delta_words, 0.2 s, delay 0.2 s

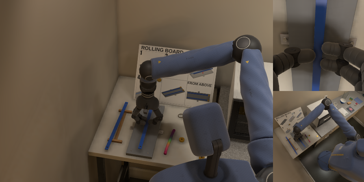R 52 1481 1568, -1 100 1, -98 -1 21, 9, tips 0 -17 159, 15 14 160, -15 14 160. Base. Camera 1527, 0 63 78, 100 0 0

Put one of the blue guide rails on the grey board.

R right 37 down 10 near 14 tipright 1 close 9t500505497i500496498m500496498 B500500500
